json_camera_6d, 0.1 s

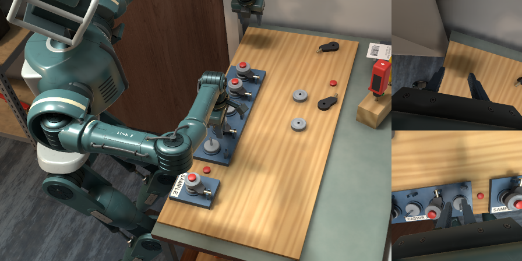R 77 1 1671, 13 64 75, -27 76 -60, 24. L 202 -403 1999, 19 42 89, 95 16 -28, 55. Base. Camera 1390, -12 -65 -75
{"right": {"position": [0.077, 0.001, 1.671], "rotation": [0.955, 0.119, -0.272, -0.265, 0.755, -0.599], "gripper": 0.024}, "left": {"position": [0.202, -0.403, 1.999], "rotation": [0.256, -0.894, 0.368, 0.947, 0.156, -0.279], "gripper": 0.055}, "base": [0.000, 0.000, 0.000]}

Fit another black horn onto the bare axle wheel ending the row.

{"right": {"position": [0.078, 0.001, 1.672], "rotation": [0.955, 0.119, -0.272, -0.265, 0.755, -0.600], "gripper": 0.024}, "left": {"position": [0.202, -0.402, 1.999], "rotation": [0.257, -0.893, 0.368, 0.947, 0.157, -0.280], "gripper": 0.055}, "base": [0.000, 0.002, -0.018]}
